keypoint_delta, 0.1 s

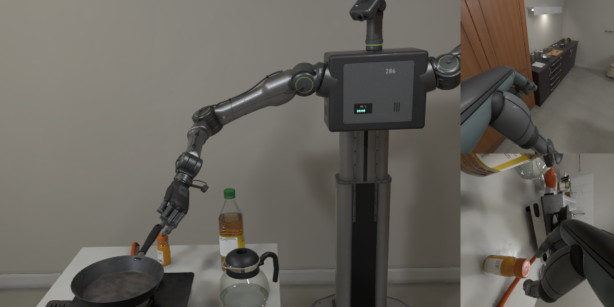R -262 675 1521, -62 77 -18, 28 0 -96, 30, tips 18 23 148, 18 89 149, 8 52 88, -12 48 78, -25 47 70. L 929 121 1494, -27 84 -47, -73 15 67, 114, tips 18 13 147, 25 -124 148, 5 -124 149, -15 -125 145, -33 -123 122. Camera 1656, -1 27 96, 100 6 0

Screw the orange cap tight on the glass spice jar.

R506487502501500496498501505t500500500i501500500m500500500r500499499l500500500 L501500500499500501499500501
